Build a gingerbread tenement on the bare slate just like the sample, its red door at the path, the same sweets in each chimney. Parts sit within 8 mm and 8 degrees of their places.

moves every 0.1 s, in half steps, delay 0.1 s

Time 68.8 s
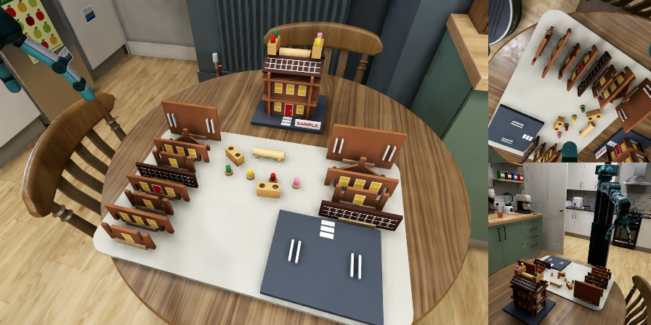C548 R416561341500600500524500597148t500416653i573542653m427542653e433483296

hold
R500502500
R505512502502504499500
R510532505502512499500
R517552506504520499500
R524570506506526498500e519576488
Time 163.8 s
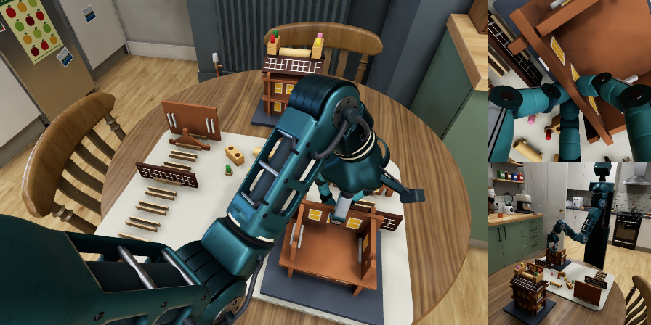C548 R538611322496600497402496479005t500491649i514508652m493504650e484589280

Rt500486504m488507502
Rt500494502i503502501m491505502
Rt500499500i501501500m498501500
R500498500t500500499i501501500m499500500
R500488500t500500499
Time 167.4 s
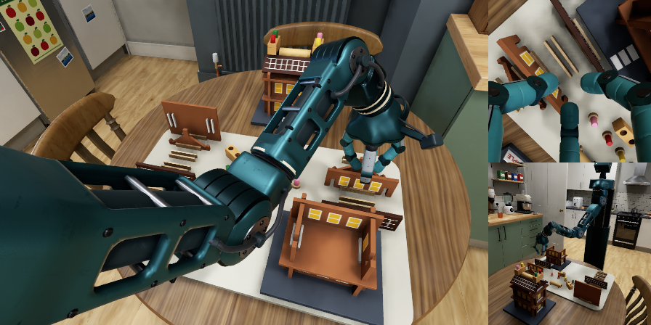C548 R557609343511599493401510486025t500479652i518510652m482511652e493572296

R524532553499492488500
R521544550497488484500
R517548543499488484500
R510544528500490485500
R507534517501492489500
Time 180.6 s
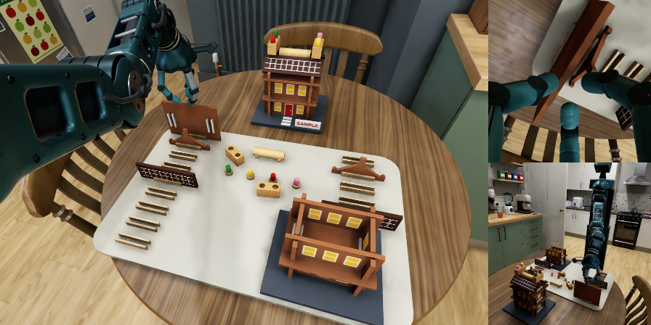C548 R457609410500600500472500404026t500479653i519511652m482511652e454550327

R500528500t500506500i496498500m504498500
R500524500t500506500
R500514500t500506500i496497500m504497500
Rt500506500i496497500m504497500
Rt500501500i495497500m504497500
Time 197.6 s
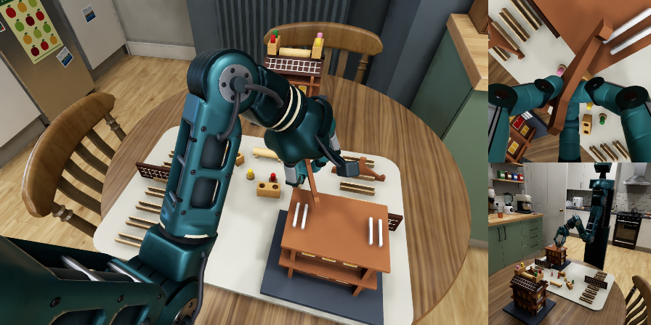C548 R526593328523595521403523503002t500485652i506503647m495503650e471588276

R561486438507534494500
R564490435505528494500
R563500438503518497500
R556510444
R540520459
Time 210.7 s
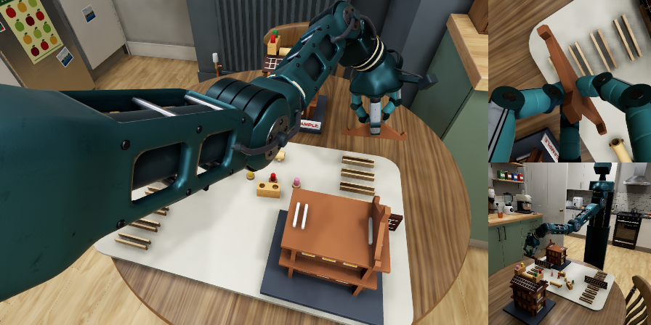C548 R567602368525597492406522476001t500494649i513508651m495503650e499554314

R500464500e499462498
R500464500e499462498
R500464500e499462498
R500462500e499462498
R500460500e499462498
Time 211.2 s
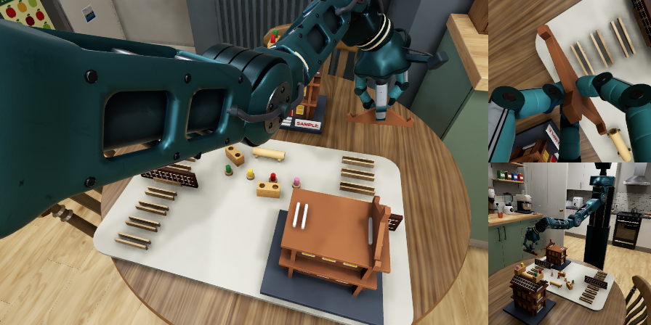C548 R567593368525597492406522476001t500494649i513508651m495503650e499544314

R500460500e499462498
R500460500e499462498
R500464500e499464498
R500464500e499466498
R500466500e499466498
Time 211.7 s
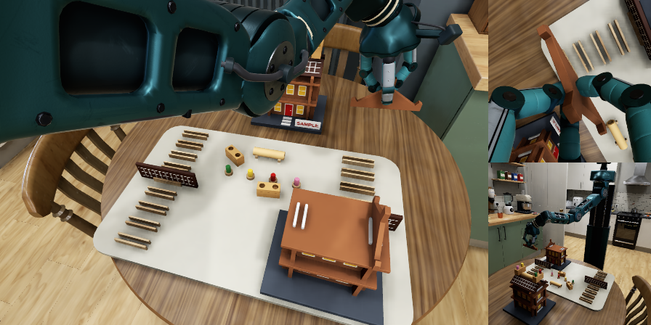C548 R567583368525597492406522476001t500494649i513508651m495503650e499534314

R500466500e499464498
R500464500e499462498
R500464500e499462498
R500472500e499464498
R500482500e499472498
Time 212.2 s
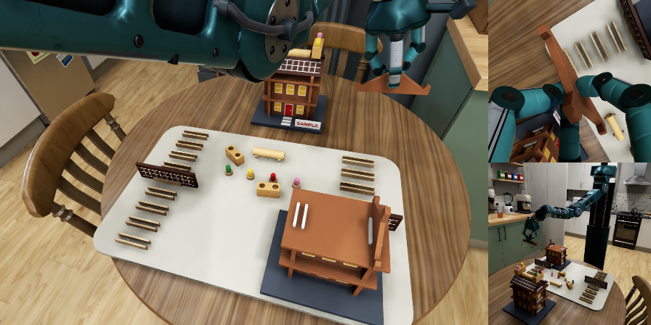C548 R567574368525597492406522476001t500494649i513508651m495503650e499525314

Re499486498
hold
hold
hold
R499496498509506502500
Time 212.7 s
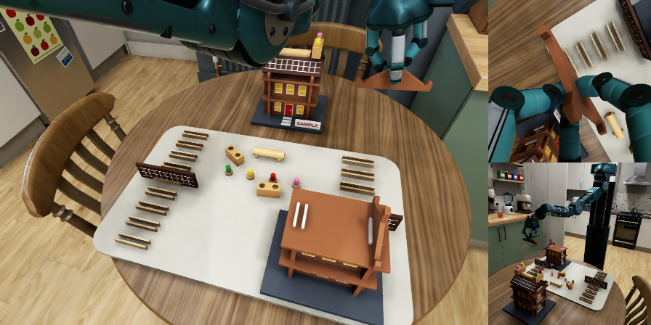C548 R567572368525597492406522476001t500494649i513508651m495503650e499521314

R499492496518512505500
R495492491530520510500
R492492488537526514500
R488494481545534518500
R487496477552538520500
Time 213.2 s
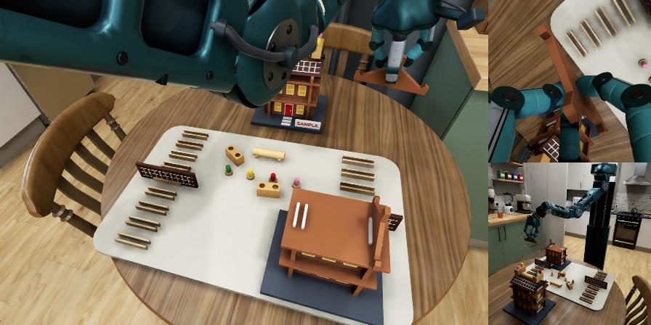C548 R566571367517598512402518496001t500494649i513508651m495503650e499528308

R482500474554540521500
R479502473554542521500
R477504471553544524500
R475506472551544525500
R474508470549544525500
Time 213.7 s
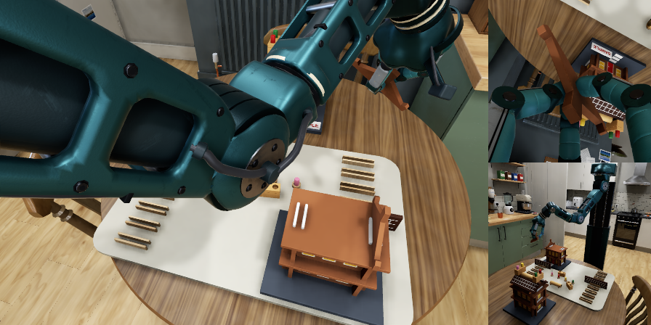C548 R560571361512584553407491536001t500494649i513508651m495503650e495542294

R474510470549544525500
R472512469549546525500
R472512469550546527500
R470512469548546528500
R470512469548546528500
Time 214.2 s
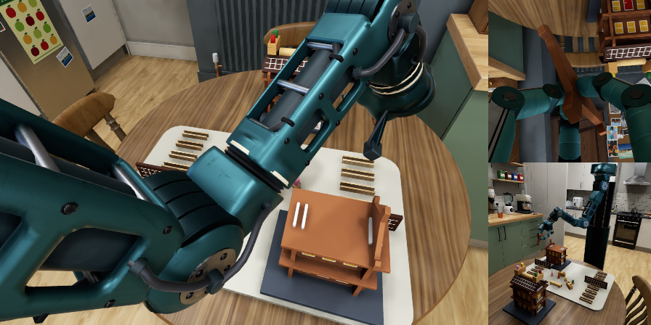C548 R553573354523558578434450556001t500494649i513508651m495503650e485554279

R470512469546548530500
R471514471545548531500
R469514472543548531500
R466514470543548531500
R468514470543548533500
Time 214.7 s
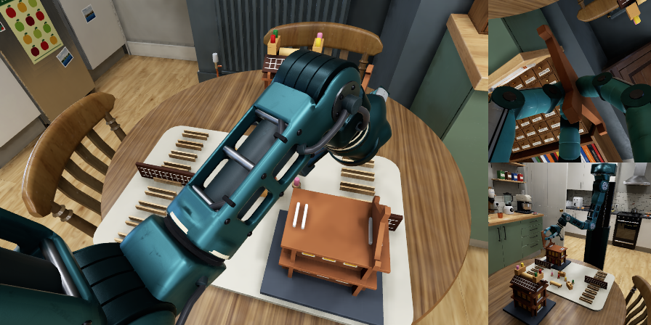C548 R545576345549532581481414546001t500494649i513508651m495503650e468561263

R468514470544548535500
R468514470542550536500
R468514470538550537500
R469514472538548537500
R471514471537548539500
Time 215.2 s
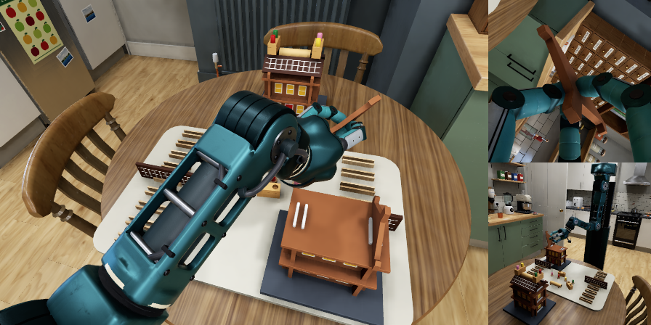C548 R538579338571525566521403515001t500494649i513508651m495503650e459563255

R471516471537548539500
R471516471535548542500
R469516474533548542500
R471514473534548544500
R473514473532546545500
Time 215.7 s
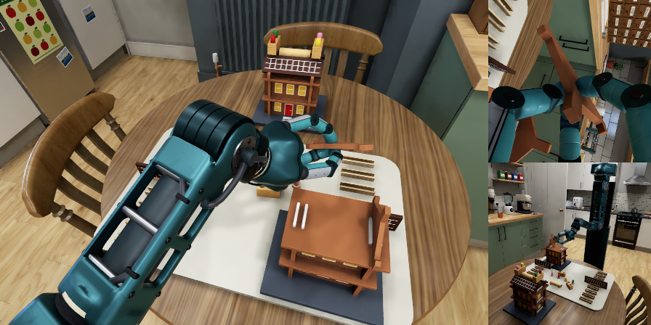C548 R530584329584539538553422465001t500494649i513508651m495503650e454562248

R473514473530546545500
R473516473529546548500
R475516472529546548500
R477516473527544550500
R478516475525544551500
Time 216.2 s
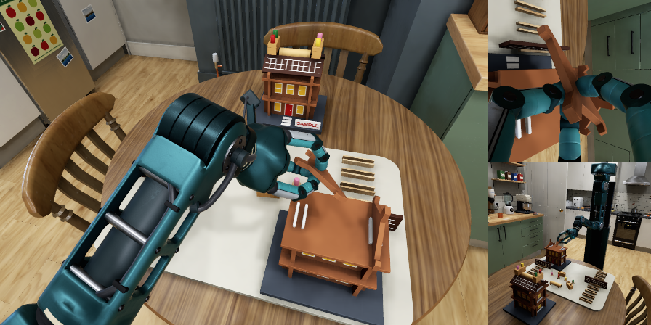C548 R523588322575563521556457429001t500494649i513508651m495503650e453562247

R481518477524544551500
R483518478522542552500
R489518483521536548500
R492516488517532543500
R496514493512524532500
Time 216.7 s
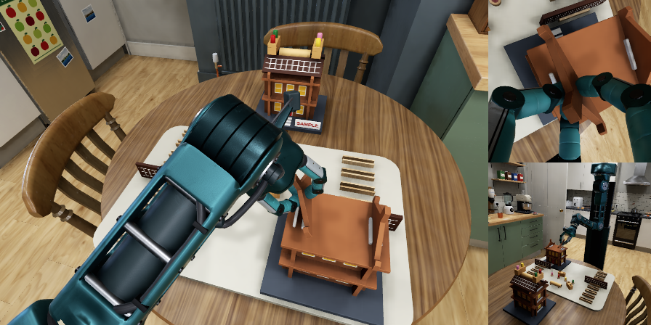C548 R518593316546588514536496407001t500494649i513508651m495503650e453562249

R499510496507518523500
R499506498504510513500
hold
hold
hold
R500508500
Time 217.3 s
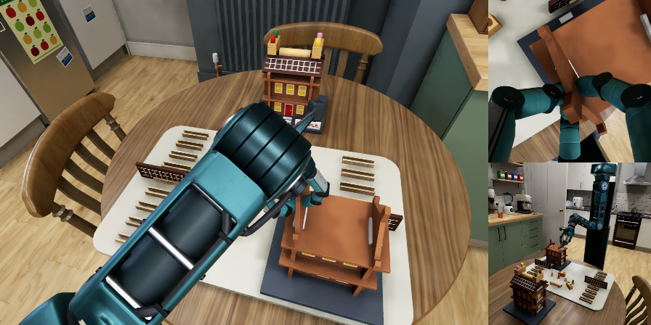C548 R517595316533593514526505403001t500494649i513508651m495503650e454562251

R498518501
R494520502
R494514502501500502500
R502508499504500513500
R510504497509500529500
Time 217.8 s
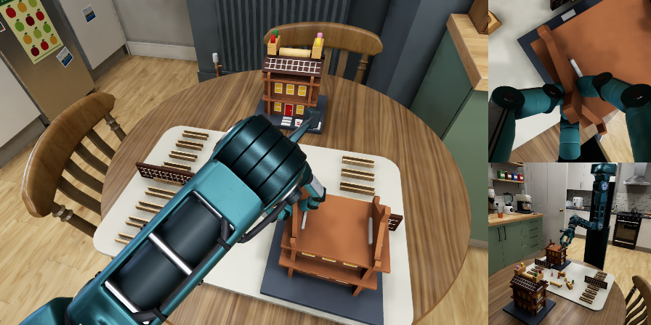C548 R517599316532594514526506404001t500494649i513508651m495503650e453562250

R516504497511500536500
R516504497510500535500
R510502497506500521500
hold
R499500498499500502500
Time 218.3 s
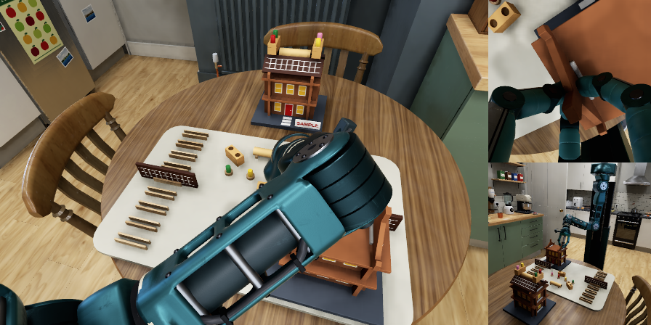C548 R519600315508597521523519404001t500494649i513508651m495503650e462562255

hold
R500500500500500500500
Rt500525481m534481465
Rt500517488i471483478m525485477
Rt500500498i488493493m506497494
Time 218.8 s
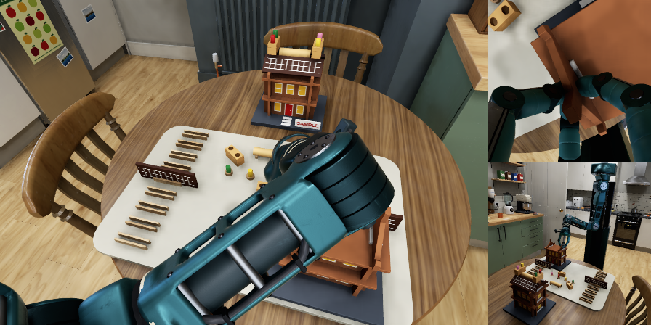C548 R519600315508597521523519404002t500494649i513508651m495503650e462562256

Rt500488503i502501501m490506502
Rt500486503i504502501m488507502
Rt500486504i504502501m487507503
Rt500493502
Rt500499500m498501500
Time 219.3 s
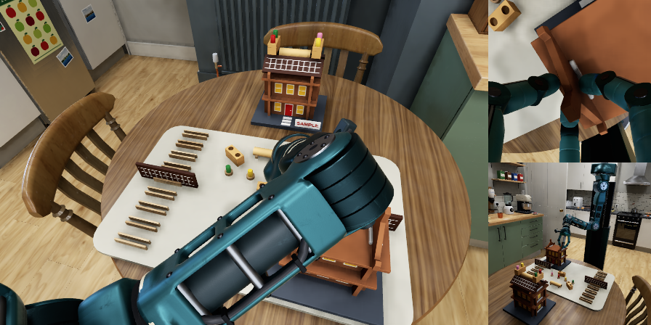C548 R519600315508597521523519404025t500478653i517510652m482511653e462562256

R500498500t500499500i503502500m498501500
R500488500
R500478500t500498500
R500470500
R500466500t500501500m501500500
